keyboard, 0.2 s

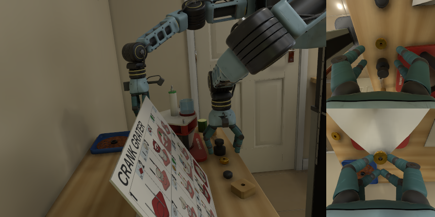R -101 260 874, 0 100 -1, -3 -1 -100, 23, tips 18 -20 131, 19 20 131, -19 5 127, -19 -7 127. L 160 365 757, 0 100 -1, -99 0 10, 66, tips 18 41 131, 19 -41 131, -19 -41 131, -19 41 131. Base. Camera 414, -3 27 96, 99 10 0

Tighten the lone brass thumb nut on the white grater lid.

R> d1 w4 e13 x15
